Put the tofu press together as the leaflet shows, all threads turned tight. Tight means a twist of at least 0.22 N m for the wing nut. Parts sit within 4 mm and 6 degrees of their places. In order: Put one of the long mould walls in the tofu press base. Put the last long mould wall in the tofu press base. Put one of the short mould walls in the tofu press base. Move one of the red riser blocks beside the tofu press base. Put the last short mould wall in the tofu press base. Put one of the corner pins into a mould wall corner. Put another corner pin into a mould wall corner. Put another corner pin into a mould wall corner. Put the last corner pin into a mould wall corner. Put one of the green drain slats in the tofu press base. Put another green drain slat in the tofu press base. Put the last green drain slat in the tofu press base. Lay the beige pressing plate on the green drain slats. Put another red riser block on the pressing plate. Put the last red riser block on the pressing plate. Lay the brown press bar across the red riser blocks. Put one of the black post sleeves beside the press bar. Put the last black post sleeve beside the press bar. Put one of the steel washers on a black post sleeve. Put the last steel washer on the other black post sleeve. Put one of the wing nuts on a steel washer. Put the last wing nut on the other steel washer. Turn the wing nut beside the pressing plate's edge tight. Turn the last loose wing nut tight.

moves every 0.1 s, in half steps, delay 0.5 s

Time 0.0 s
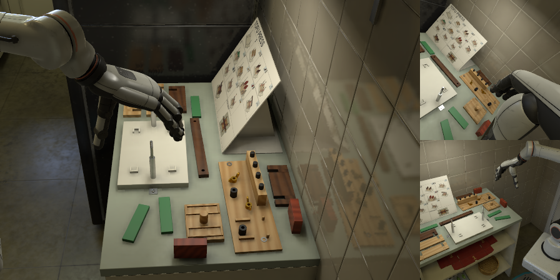C538 R466657456501600500592499540136t521485675i530648677m506649678r482650673l460647646e334588434

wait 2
Ri501500500m501500500r500485502l500497502
Ri503500500m502500500r501441491l502469509
Ri503500500m503500500r502417458l509424494
Rr503432425l510415454
Rr502470436l506448436
Rl501487452
Rr501500492l500500482
Rr501500497l501500497
Rl501500497 B501503500
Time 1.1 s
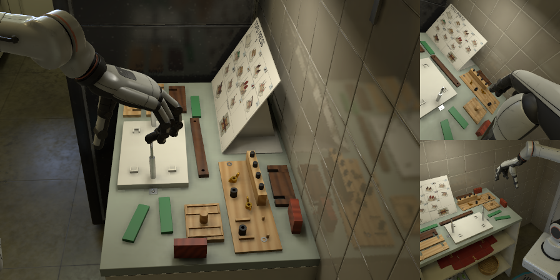C538 R466657456501600500592499540136t521485675i533648677m508649678r484572645l467586649e334588434

Rl501500497 B503510500
B507521500
Rl501501498 B510531501
B513540501
Rl500501499 B516548501
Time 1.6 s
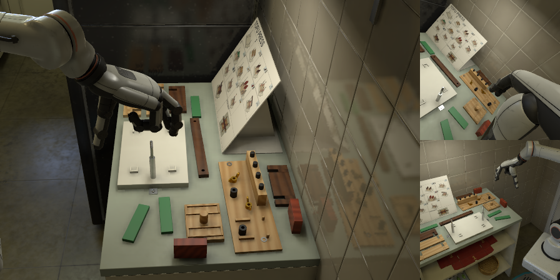C538 R466657456501600500592499540136t521484675i533648677m509649678r486557595l470554589e334588434

B518554501
B520559501
B521562501
B521564501
B520563501
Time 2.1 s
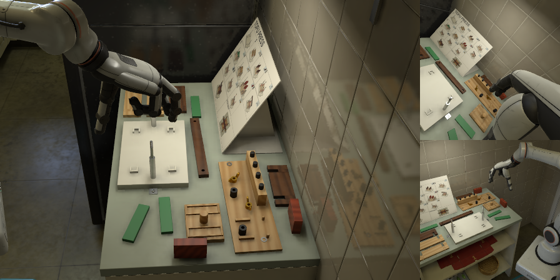C538 R465657472501600500592499540136t521484675i533648677m509649678r486557594l470555585e333588448

B520560501
B518556501
R500500496 B517551501
B515545501
B512536501
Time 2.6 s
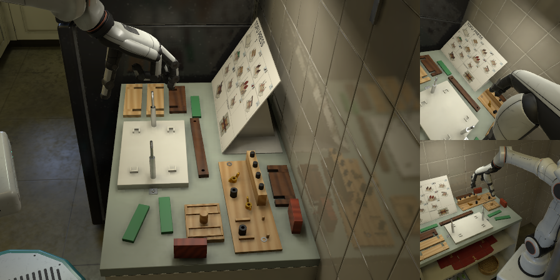C538 R461657507501600500592499540136t521484675i533648677m509649678r486557594l470555585e330588482

B508527500
B505517500
hold
R500498496
hold
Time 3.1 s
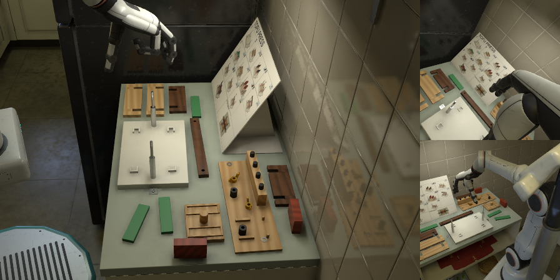C538 R458657538501600500591499541136t521484675i533648677m509649678r486557594l470555585e327588513

hold
hold
hold
hold
hold
